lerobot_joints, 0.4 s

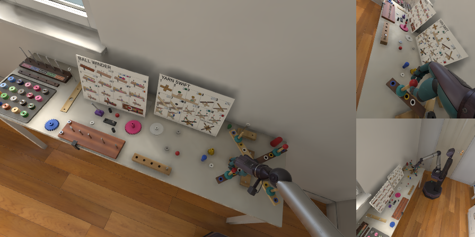R joints 8 17 38 101 15 34 -42, 474 273 180, 1 0 -100, 53 85 1, 15, tips 15 33 123, 25 64 125, 7 63 124, -10 43 56, -22 42 51. Torso joints 516. Base. Camera 120 525 1058, 50 10 -86, 35 -93 10
{"j1.pos": 7.6, "j2.pos": 16.7, "j3.pos": 38.4, "j4.pos": 100.8, "j5.pos": 14.6, "j6.pos": 33.9, "j7.pos": -41.7, "grip.pos": 16, "thumb_x.pos": 15.4, "thumb_y.pos": 33.0, "thumb_z.pos": 123.1, "index_x.pos": 25.2, "index_y.pos": 63.6, "index_z.pos": 124.9, "middle_x.pos": 6.6, "middle_y.pos": 63.2, "middle_z.pos": 123.7, "ring_x.pos": -10.5, "ring_y.pos": 43.2, "ring_z.pos": 55.6, "little_x.pos": -22.1, "little_y.pos": 42.0, "little_z.pos": 50.8, "t1.pos": 515.8, "forward.pos": 0.0, "left.pos": 0.0, "turn_left.pos": 0.0}

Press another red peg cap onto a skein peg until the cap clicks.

{"j1.pos": 8.2, "j2.pos": 15.7, "j3.pos": 38.3, "j4.pos": 99.3, "j5.pos": 14.9, "j6.pos": 37.0, "j7.pos": -41.6, "grip.pos": 1, "thumb_x.pos": 17.3, "thumb_y.pos": 54.9, "thumb_z.pos": 115.2, "index_x.pos": 22.1, "index_y.pos": 51.5, "index_z.pos": 121.0, "middle_x.pos": 5.6, "middle_y.pos": 53.2, "middle_z.pos": 120.8, "ring_x.pos": -10.7, "ring_y.pos": 43.5, "ring_z.pos": 55.3, "little_x.pos": -21.7, "little_y.pos": 41.9, "little_z.pos": 50.8, "t1.pos": 515.2, "forward.pos": 0.1, "left.pos": 0.0, "turn_left.pos": 0.0}
